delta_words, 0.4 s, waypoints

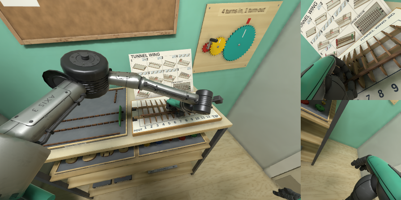R 479 571 21, 0 100 0, 26 0 96, 96, tips 15 -12 123, 21 106 124, 4 106 125, -13 107 122, -28 104 102. L 109 383 361, -15 98 11, 28 15 -95, 0, tips 18 -36 106, 19 -53 108, 7 -45 64, -10 -43 58, -22 -42 52. Base. Head 15 30. Camera 1282, -3 63 78, 100 4 0

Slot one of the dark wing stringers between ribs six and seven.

R right 0t500500500i500500500r500500500 L left 1 down 4 tipright 1 open 1t501496498i500504498m500500500r500500500l501501501 B500500500
